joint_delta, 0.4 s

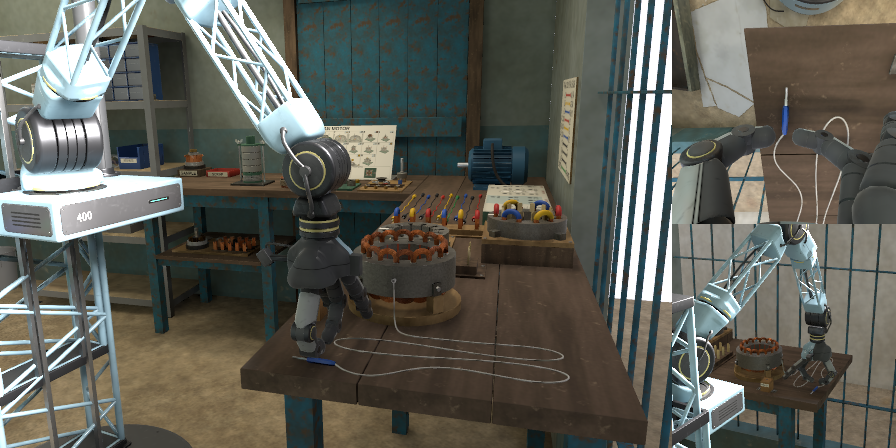R joints 19 44 15 105 -18 33 -87, 707 -77 33, 0 -1 -100, -7 100 -1, 20, tips 0 -23 158, 30 125 157, 0 20 160, -30 125 157. Torso joints 497. Base. Camera 1075 -780 406, -42 88 -22, 90 43 -3

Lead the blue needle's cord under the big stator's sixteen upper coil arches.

R501511502495498493496499t500500500i500500500m500500500r500500500 B500500500
